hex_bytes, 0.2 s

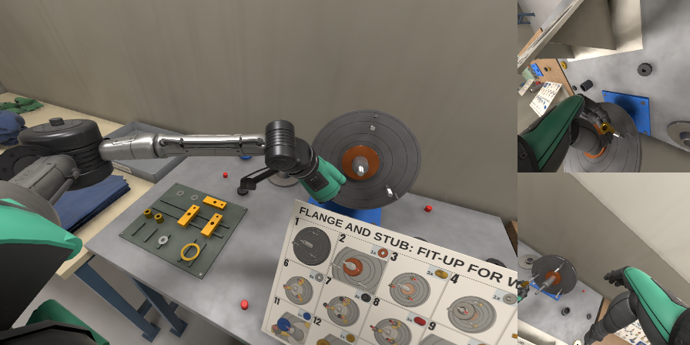R 335 -32 265, 0 100 0, 43 0 90, 96, tips 15 -12 123, 21 106 124, 4 106 125, -13 107 122, -28 104 102. L 144 366 400, 33 48 82, -57 -59 57, 13, tips 16 -32 124, 23 -60 125, 5 -60 125, -10 -43 55, -22 -42 51. Base. Head 26 39. Camera 562, -1 65 76, 100 1 0

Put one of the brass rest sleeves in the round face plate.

8008008008008008000008008008008008008008008008008008008008008008007FE800840800800800FFF800800800800800800800800800800800800800800800800800800800800
